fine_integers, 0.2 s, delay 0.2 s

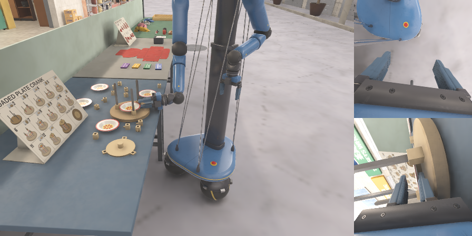R 493 -141 50, 80 -59 -9, -7 5 -100, 26. L 115 216 98, 0 0 -100, 0 100 0, 94. Base. Camera 1274 859 681, -64 -58 -50, -68 73 1
49319,-14116,5048,-8812,17430,-15950,2602,11535,21581,9760,6,-31413,7,9400,0,0,0

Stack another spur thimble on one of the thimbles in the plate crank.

48328,-13262,5146,-8805,17433,-15950,2602,11529,21582,9764,6,-31414,7,9400,-3,-4,-1
